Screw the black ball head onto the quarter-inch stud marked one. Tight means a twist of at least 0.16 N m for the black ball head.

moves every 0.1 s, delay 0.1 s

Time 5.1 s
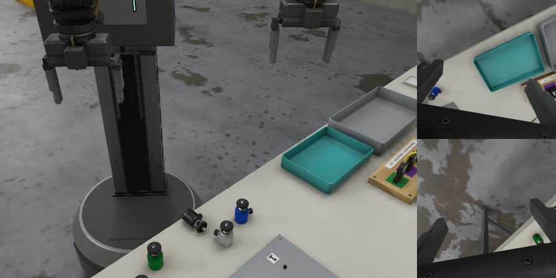C535 R444593411500600500600500507110e395487437 L554583443500600500600500507110e577498498

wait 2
L501500500
L503501501499501500500
L506501502498503501500
L508502503496504501500e507507514
L511503504496505501500e507508517
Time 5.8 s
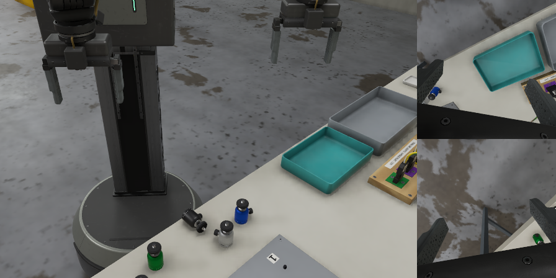C535 R444593411500600500600500507110e395487437 L556584443499600498600501504110e579500501

L511505505495506502500e508511519
L511507504495507502500e511515521
L511509504494509502500e512518521
L511511504493510502500e512522522
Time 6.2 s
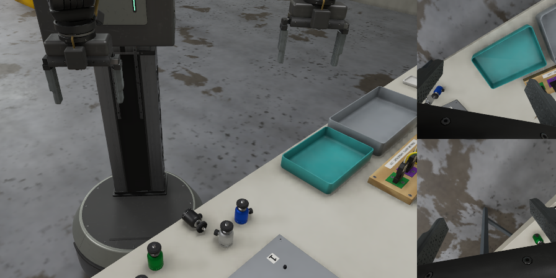C535 R444593411500600500600500507110e395487437 L560586445496600491600503495110e583505509

L510513503492512502500e512526521
L507516501492514502500e513530520
L504519499491516502500e512533516
L500521496490517501500e512536514
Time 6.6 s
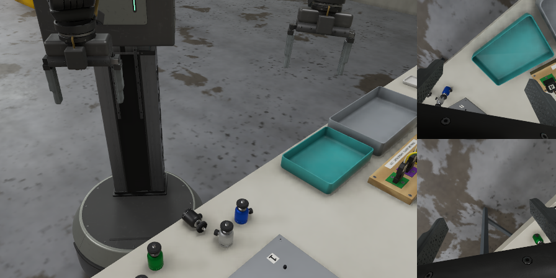C535 R444593411500600500600500507110e395487437 L564593445489598481596505474110e588517517

L495522493490519501500e512539510
L490522490490521500500e511541504
L486522486489523499500e509541498
L481521482488525498500e508541493
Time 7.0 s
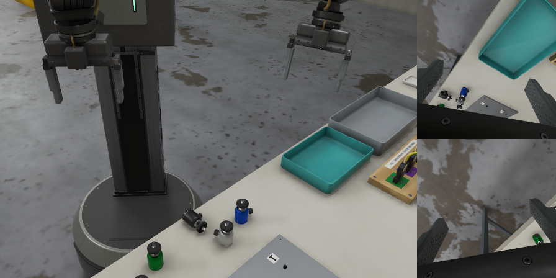C535 R444593411500600500600500507110e395487437 L562600442483594472587501451110e592533520

L476520478488527497500e507541485
L472517475487528496500e505536480
L469515472487529494500
L467511471486529493500
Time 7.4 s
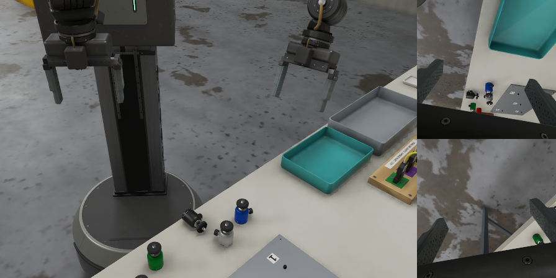C535 R444593411500600500600500507110e395487437 L552608433475590464563487423110e594548512

Re500499500 L465507471486530491500e499522467
L464503471486531490500e498514466
L463499470484532487500e495509459
L464498471485531486500e494505459
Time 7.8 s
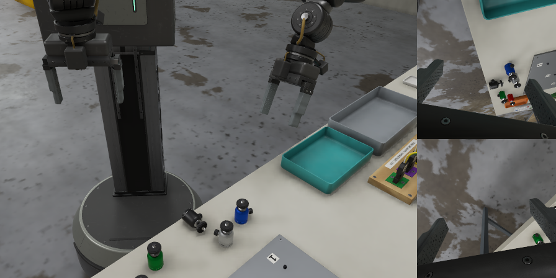C535 R444593411500600500600500507110e395487437 L538611422469586459524465409110e593555498

L468495475486529486500e493501464
L471492477487527485500e493495465
L473491479487526484500e492490466
L477491481487524484500e491487469
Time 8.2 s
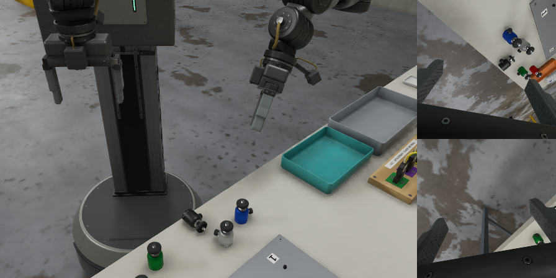C535 R444593411500600500600500507110e395487437 L526609412470584455480448417110e590554483

L480490483488523485500e490485472
L483490485490520485500e490485475
L487490487491517486500e490483478
L489490488491515487500e491482482
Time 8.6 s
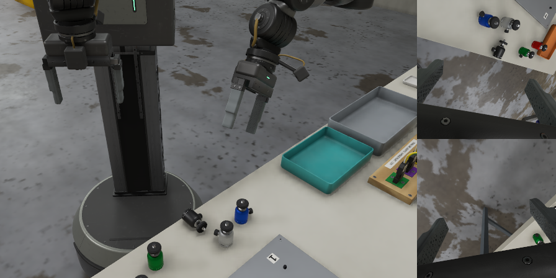C535 R444593411500600500600500507110e395487437 L518605405473583451446445437110e586547473

L492491490493513488500e492484485
L494491492494511490500e493487488
L495494495495509492500e494490491
L497496496497506494500e496491494
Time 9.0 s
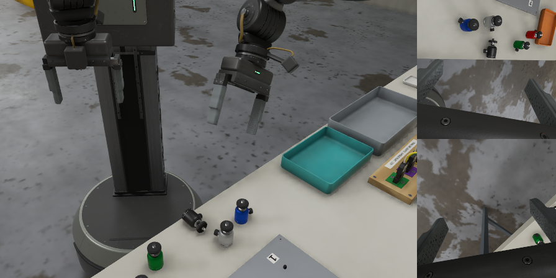C535 R444593411500600500600500507110e395487437 L515602401477582447428449453110e584542468

L498497497498504496500
hold
hold
hold
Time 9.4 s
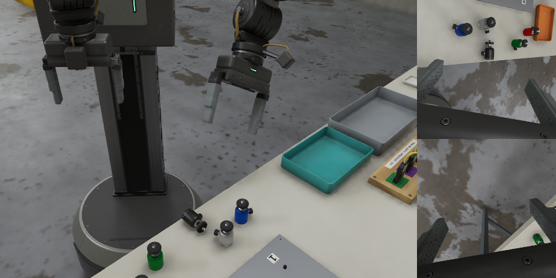C535 R444593411500600500600500507110e395487437 L515601400478582446423452458110e583541467

L496504492505500501460
L491508483511501503460
L486512473517501504460
L484514468521501504460
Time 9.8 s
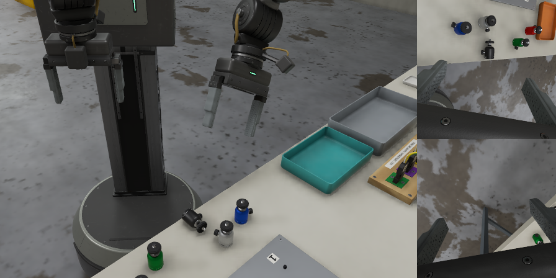C535 R444593411500600500600500507110e395487437 L513603396476586455424454454087e578540459

L483516467522500504460
L483518468523500504472
L484522470523500503500
L484525472523500503500e443498453
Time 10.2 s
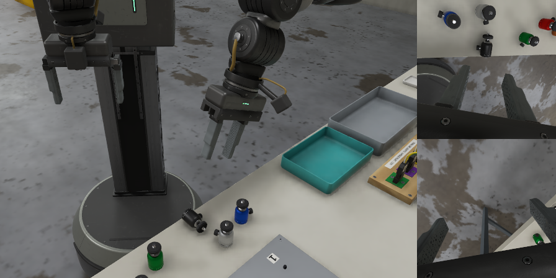C535 R444593411500600500600500507110e395487437 L506610383470594483426466442037e561540440

L488531478522500502500e436499456
L491534484521500501500e431506460
L495533490516500500500e441513469
L496527493510500500500e454513480
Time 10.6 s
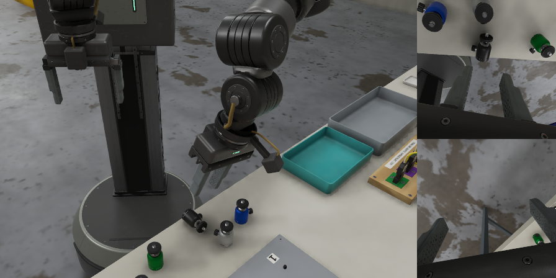C535 R444593411500600500600500507110e395487437 L501622375467594513426483435037e536542424

L499516496505499500500
hold
hold
hold
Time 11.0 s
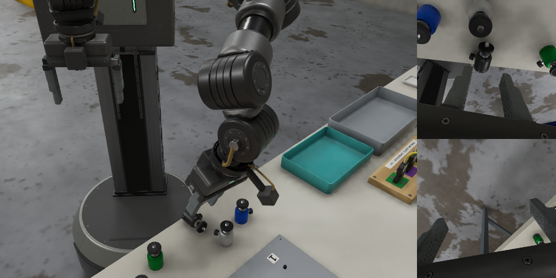C535 R444593411500600500600500507110e395487437 L501628374467592519427488433037e529544422

hold
L500510499
L499521499
L499530500
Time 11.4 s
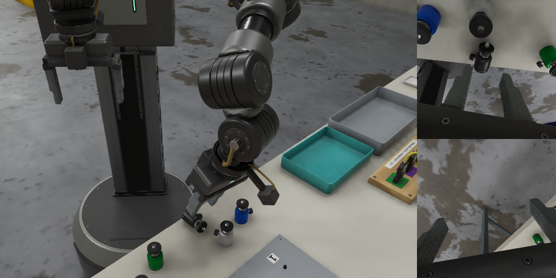C535 R444593411500600500600500507110e395487437 L501630374467593519427488433037e528547421

L500529500
L500524500
L500517500
L500509500
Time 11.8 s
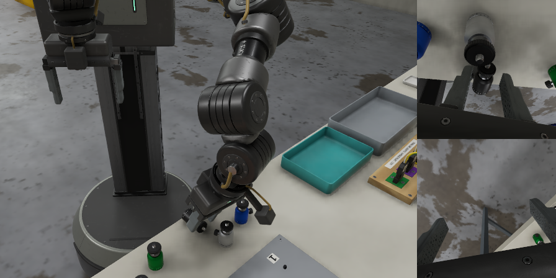C535 R444593411500600500600500507110e395487437 L500641373467593519427488433037e526554420

hold
hold
L500500500500500500462
hold
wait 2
